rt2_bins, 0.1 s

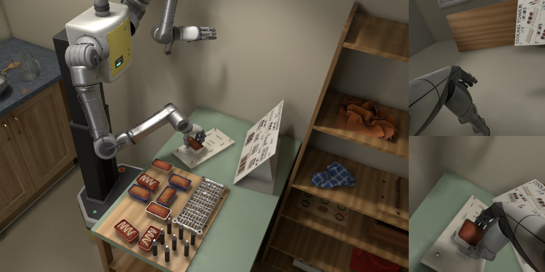R 513 -71 84, -1 0 -100, 52 85 -1, 50, tips 13 17 134, 25 83 135, 7 84 135, -11 84 131. L 456 231 515, 31 88 -37, -92 18 -35, 104, tips 9 10 133, 25 -112 135, 6 -113 135, -11 -113 131. Camera 836 -1297 1245, -16 74 -66, 96 27 7

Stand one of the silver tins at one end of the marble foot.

0 128 128 127 128 128 128 168 129 128 128 128 128 128 128 128 128 128 128 128 128 128 128 128 128 128 0 128 128 128 128 128 128 128 128 128 128 128 128
